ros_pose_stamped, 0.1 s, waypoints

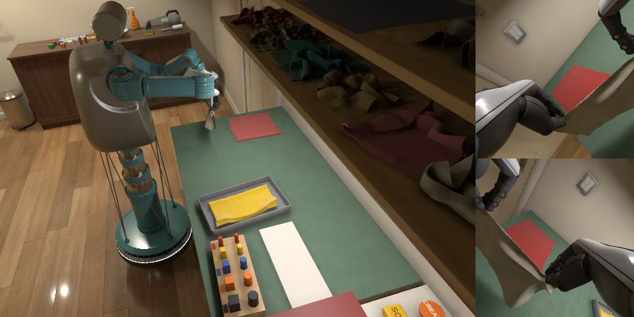R 451 -80 205, 0 0 -100, 97 -23 0, 0, tips 14 38 124, 22 48 125, 5 48 125. L 517 101 204, 0 0 -100, -93 37 0, 0, tips 16 -35 124, 22 -49 125, 5 -46 125. Base. Camera -10 -1548 1033, 29 74 -60, 91 -40 -6
right_pose: {position: {x: 0.4505, y: -0.0797, z: 0.2046}, orientation: {x: -0.785, y: -0.620, z: 0.001, w: 0.000}}
right_gripper: {position: 0.0000}
right_thumb: {thumb_x: 0.0141, thumb_y: 0.0380, thumb_z: 0.1241}
right_index: {index_x: 0.0218, index_y: 0.0483, index_z: 0.1250}
right_middle: {middle_x: 0.0053, middle_y: 0.0482, middle_z: 0.1248}
left_pose: {position: {x: 0.5168, y: 0.1010, z: 0.2044}, orientation: {x: 0.563, y: -0.826, z: -0.001, w: 0.002}}
left_gripper: {position: 0.0000}
left_thumb: {thumb_x: 0.0158, thumb_y: -0.0347, thumb_z: 0.1240}
left_index: {index_x: 0.0217, index_y: -0.0488, index_z: 0.1252}
left_middle: {middle_x: 0.0046, middle_y: -0.0461, middle_z: 0.1247}
base: {forward: 0.0000, left: 0.0000, turn_left: 0.000}

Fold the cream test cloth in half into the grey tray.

right_pose: {position: {x: 0.4648, y: -0.0702, z: 0.2056}, orientation: {x: -0.787, y: -0.617, z: 0.001, w: 0.000}}
right_thumb: {thumb_x: 0.0178, thumb_y: 0.0645, thumb_z: 0.1124}
right_index: {index_x: 0.0185, index_y: 0.0304, index_z: 0.1161}
right_middle: {middle_x: 0.0048, middle_y: 0.0414, middle_z: 0.1208}
left_pose: {position: {x: 0.5452, y: 0.1048, z: 0.2064}, orientation: {x: 0.530, y: -0.848, z: -0.001, w: 0.002}}
left_thumb: {thumb_x: 0.0177, thumb_y: -0.0598, thumb_z: 0.1138}
left_index: {index_x: 0.0189, index_y: -0.0308, index_z: 0.1164}
left_middle: {middle_x: 0.0050, middle_y: -0.0384, middle_z: 0.1203}
base: {forward: 0.0001, left: -0.0002, turn_left: 0.000}
